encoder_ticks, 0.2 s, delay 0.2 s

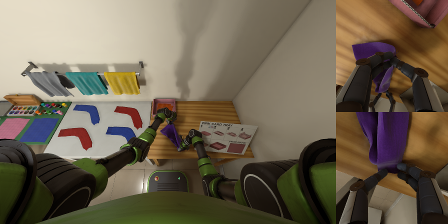R joints -4 -5 77 37 -92 59, 357 -130 27, -2 3 -100, 50 -87 -3, 20, tips 0 -18 145, 12 19 146, -12 19 146. L joints -22 23 52 37 -47 120, 582 -36 91, 2 -3 -100, 46 -89 3, 0, tips 0 4 141, 12 -6 144, -12 -7 144. Torso joints 808. Base. Head 0 57. Camera 103 -1 1020, 54 0 -84, 0 -100 0
1999,1989,2919,2468,999,2717,20,0,-18,145,12,19,146,-12,19,146,1799,2308,2639,2468,1515,3412,0,0,4,141,12,-6,144,-12,-7,144,808,0,0,2048,2047,2701

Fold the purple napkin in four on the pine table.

1999,1999,2883,2468,1020,2702,21,0,-20,146,12,18,146,-12,19,147,1799,2308,2638,2468,1515,3412,0,0,-7,135,12,4,139,-12,4,139,808,0,0,2048,2048,2701
